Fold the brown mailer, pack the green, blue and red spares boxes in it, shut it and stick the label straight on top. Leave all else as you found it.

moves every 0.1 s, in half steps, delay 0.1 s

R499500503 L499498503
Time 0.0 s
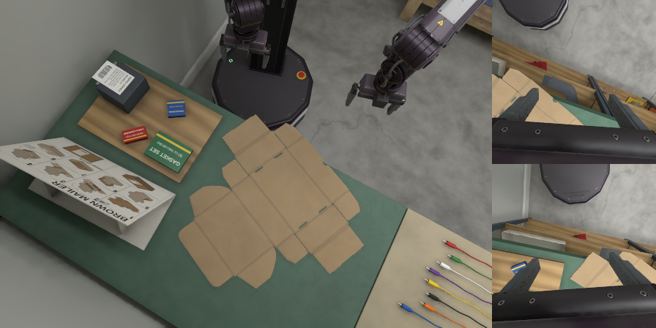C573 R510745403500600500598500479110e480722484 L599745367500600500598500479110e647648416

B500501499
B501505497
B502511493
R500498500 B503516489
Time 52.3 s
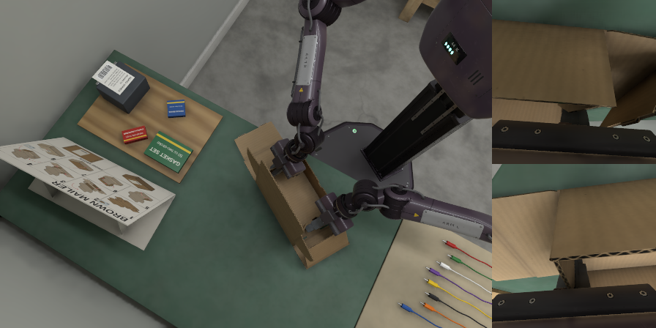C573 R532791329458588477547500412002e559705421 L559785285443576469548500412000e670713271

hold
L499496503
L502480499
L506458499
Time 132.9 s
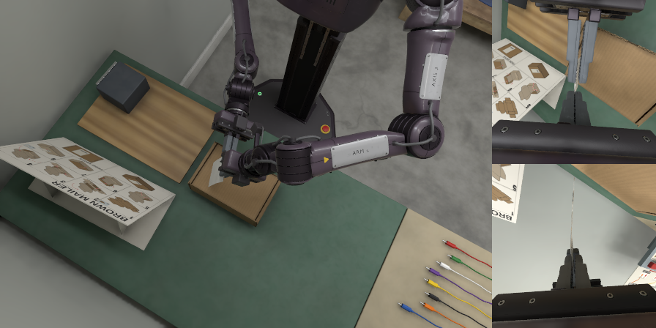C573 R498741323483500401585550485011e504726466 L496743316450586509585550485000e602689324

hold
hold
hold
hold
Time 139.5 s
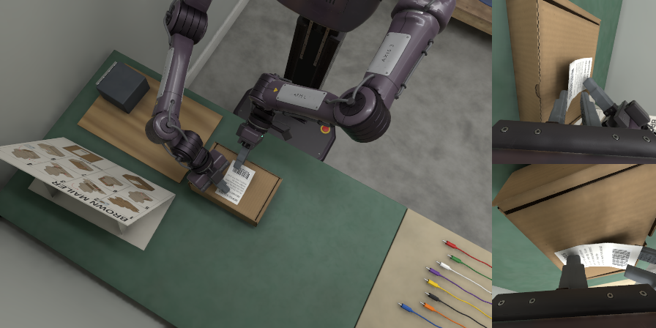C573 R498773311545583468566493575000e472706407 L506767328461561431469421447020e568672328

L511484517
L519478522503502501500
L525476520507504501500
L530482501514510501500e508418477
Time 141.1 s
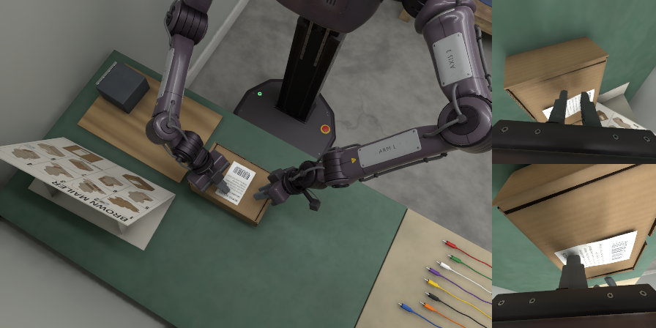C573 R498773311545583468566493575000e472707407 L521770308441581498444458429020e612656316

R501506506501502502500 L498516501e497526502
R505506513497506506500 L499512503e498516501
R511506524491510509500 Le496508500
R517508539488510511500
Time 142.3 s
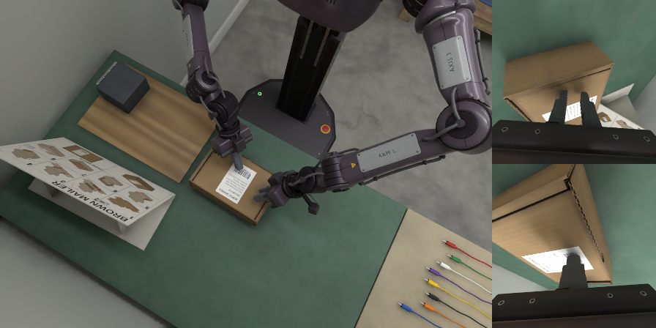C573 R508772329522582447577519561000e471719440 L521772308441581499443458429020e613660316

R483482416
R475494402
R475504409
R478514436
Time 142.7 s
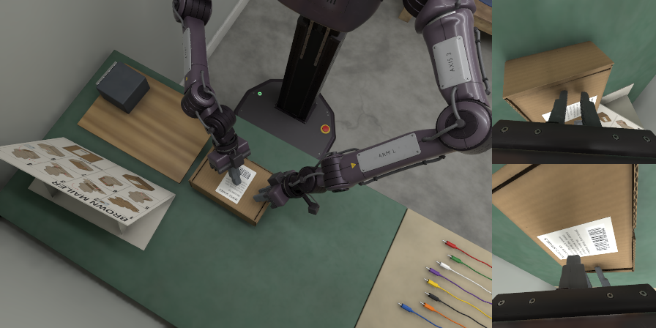C573 R505768313522582447577519561000e474717425 L521772308441581500443459429020e613660316

R485520465 L501510502
R493520488
R500512504
R509506520
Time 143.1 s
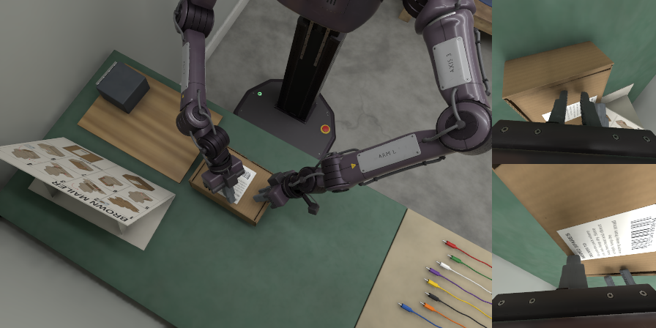C573 R502772303522582447577519561000e475714416 L521772307441581499444458429020e613660316

R517506534
R524506548
R530506559
R535506563
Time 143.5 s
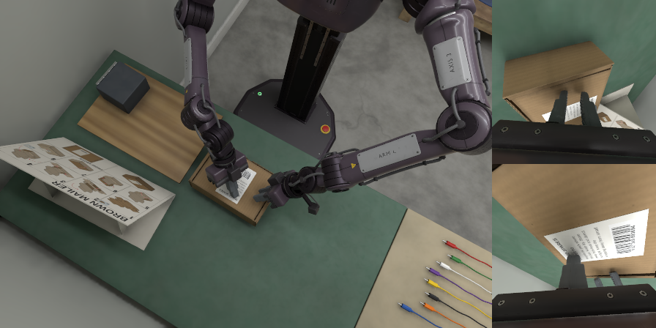C573 R505772309521582446577520561000e475717422 L521772308441581500443459429020e613660316

R535506563
R533506559
R527500553 L500506500
R516480546 L504494500e513504502
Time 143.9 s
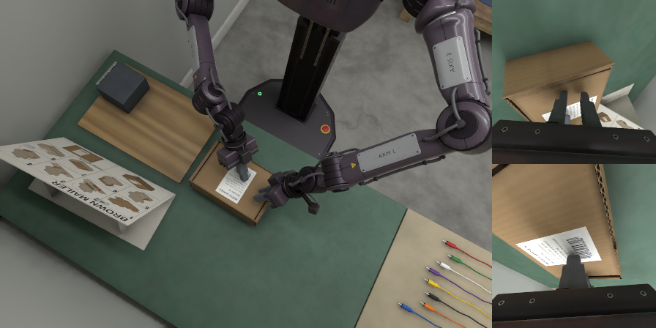C573 R512773321521582446577520560000e474720433 L521772308441581500443459429020e613660316

R503458537501500502540 L512478500500498500540e532500505
R492446539500500500540 L523456503500500500540e551494509
R487442546500500500540 L532436508498500501540e568490515
R482440554500500500540 L547428510498500501540e578480521
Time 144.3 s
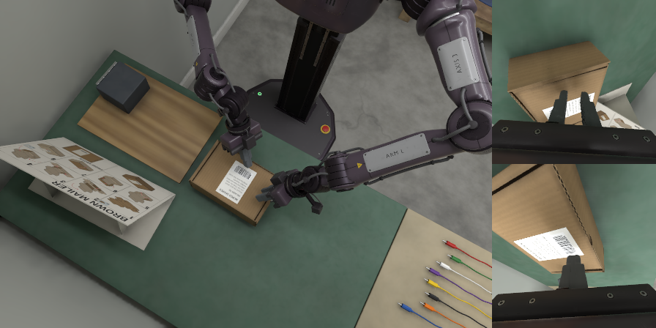C573 R513766330521582447577519561000e473720441 L524768307442581500444459428020e620660317

R477444554500500500540 L554432511500500500540e579480527
R480456546500500500540 L547444506500500500530e566492528
R485468531500500500529 L533462502e547494522
R492484514 L517484502
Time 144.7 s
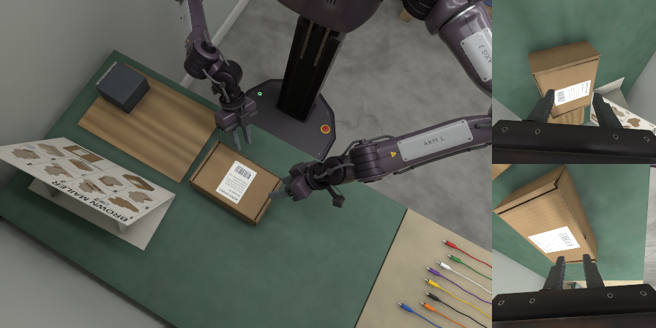C573 R509754341521582447577520561035e469718448 L534753309441581499444458428060e638657323

R496496505
L499500503
hold
L500498504
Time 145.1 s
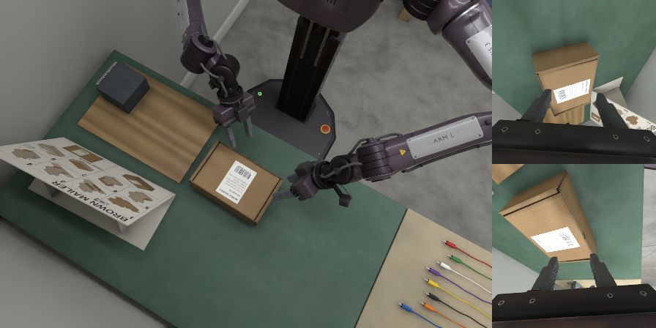C573 R508752343521582447577520561049e468717448 L536751309441581499444458428070e641656325

hold
hold
hold
hold
hold
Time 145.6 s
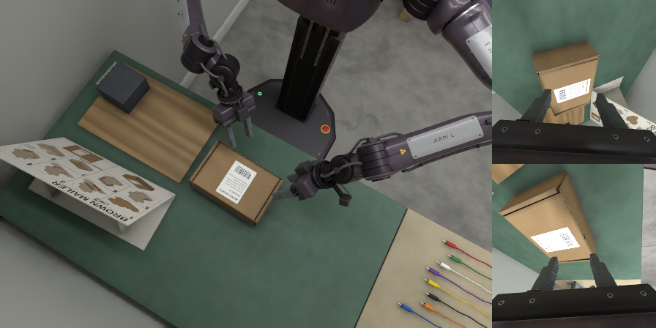C573 R508752343521582447577520561049e468717448 L536751309441581499444458428070e641656325

L499498503
R498500501 L497498504
hold
hold
R499498503
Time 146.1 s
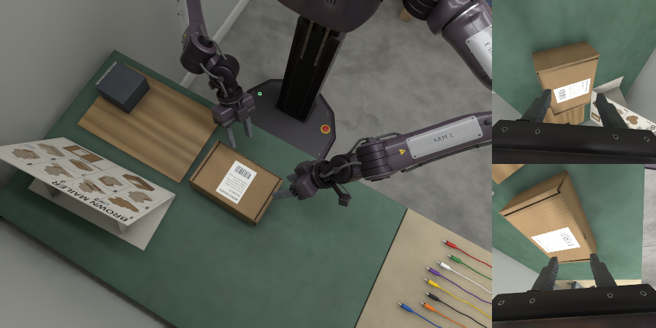C573 R508752342521582447577520561049e468717448 L536751309441581499444458428070e640656325

hold
hold
hold
hold
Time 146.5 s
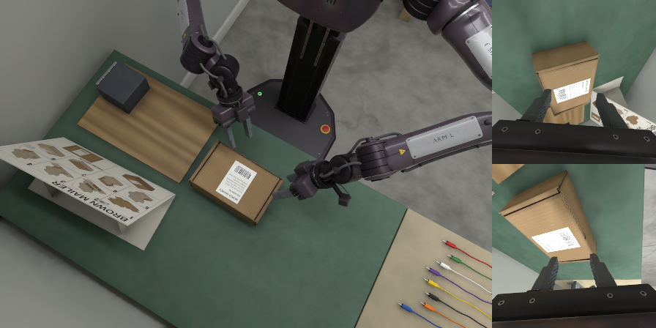C573 R508752342521582447577520561049e468717448 L536751309441581499444458428070e640656325

hold
hold
hold
hold
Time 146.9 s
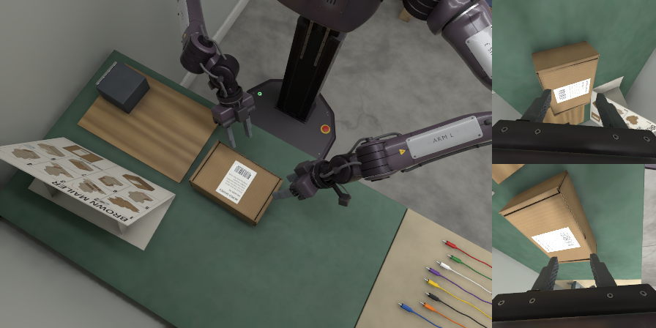C573 R508752342521582447577520561049e468717448 L536751309441581499444458428070e640656325

done
